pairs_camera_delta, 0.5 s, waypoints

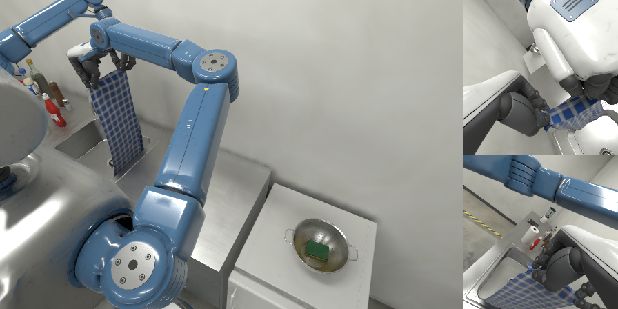R -561 -283 1022, -20 61 77, -87 -46 14, 0, tips 19 45 176, 32 64 176, 4 66 176, -14 61 79, -31 60 72. L -469 -374 1119, -19 63 75, -88 -46 16, 0, tips 25 -48 176, 33 -69 178, 8 -66 176, -14 -61 80, -31 -60 72. Camera 1149, 3 -69 -72

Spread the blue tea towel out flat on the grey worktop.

R: position x=+70 y=+33 z=-18 rotation rx=-2.2 ry=+2.2 rz=-2.1 thumb thumb_x=+6 thumb_y=+31 thumb_z=-11 index index_x=-3 index_y=-10 index_z=-4 middle middle_x=+3 middle_y=-11 middle_z=-7 ring ring_x=-1 ring_y=+0 ring_z=+0 little little_x=+1 little_y=+0 little_z=+0 | L: position x=+72 y=+31 z=-19 rotation rx=-1.7 ry=+2.3 rz=-2.6 thumb thumb_x=+1 thumb_y=-31 thumb_z=-12 index index_x=-4 index_y=+15 index_z=-7 middle middle_x=-1 middle_y=+11 middle_z=-7 ring ring_x=+0 ring_y=+0 ring_z=+0 little little_x=+1 little_y=+0 little_z=+0
